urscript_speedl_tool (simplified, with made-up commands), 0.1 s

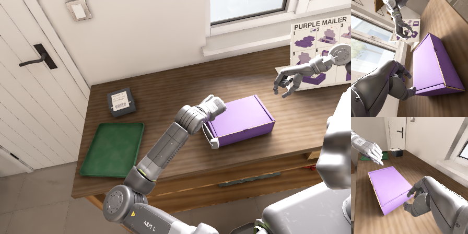R 332 631 617, -40 85 -34, -76 -9 65, 6, tips 15 31 123, 16 60 124, 6 44 73, -10 41 65, -21 40 59. L 62 639 546, -4 85 52, -84 25 -48, 15, tips 15 -25 124, 15 -67 125, 6 -43 74, -10 -40 66, -21 -39 59. Base. Camera 770, -11 75 65, 99 14 0

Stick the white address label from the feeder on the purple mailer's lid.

right: speedl(in_tool([0.012, 0.029, -0.001, 0.22, -0.40, -0.55]), a=5)
right: rq_move(231)
right: set_thumb([-0.003, -0.011, 0.007])
right: set_index([-0.003, 0.019, 0.009])
right: set_middle([0.000, 0.000, 0.000])
right: set_ring([0.000, 0.002, 0.010])
right: set_little([0.000, 0.000, 0.000])
left: speedl(in_tool([-0.221, 0.180, 0.033, 0.17, 0.00, -0.88]), a=5)
left: rq_move(202)
left: set_thumb([0.000, 0.000, 0.000])
left: set_index([0.000, 0.000, 0.000])
left: set_middle([0.000, 0.000, 0.000])
left: set_ring([0.000, 0.000, 0.000])
left: set_little([0.000, 0.000, 0.000])
set_base([0.000, 0.000, 0.00])
